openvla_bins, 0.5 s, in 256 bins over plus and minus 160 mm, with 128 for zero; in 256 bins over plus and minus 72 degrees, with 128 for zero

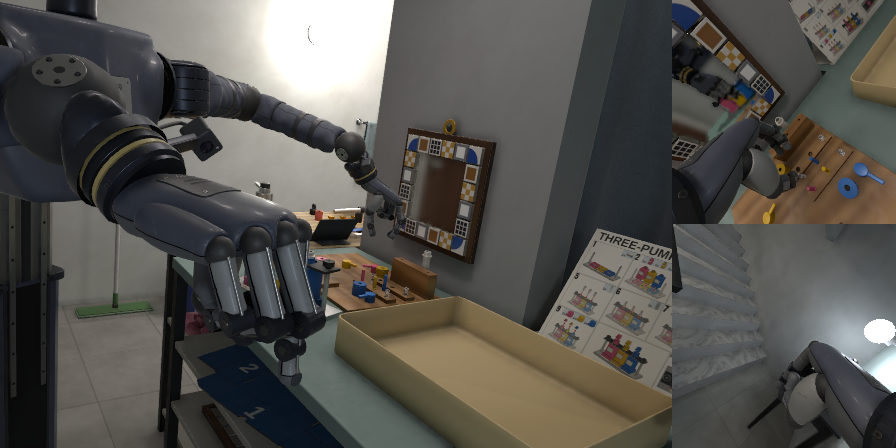R -31 86 330, 27 96 2, 84 -22 -49, 0, tips 21 44 80, 18 47 124, 6 44 75, -10 40 66, -22 39 60. L 113 20 1327, -12 97 22, -97 -7 -24, 32, tips 15 -23 124, 24 -70 125, 7 -70 126, -10 -40 66, -21 -39 60. Base. Camera 456, 12 -97 -22

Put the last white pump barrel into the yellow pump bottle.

128 128 128 128 128 128 0 128 128 128 128 128 128 128 128 128 128 128 128 128 128 128 165 131 140 132 92 120 84 128 128 128 128 128 128 128 128 128 128 128 128 128 128 128 128 128 128
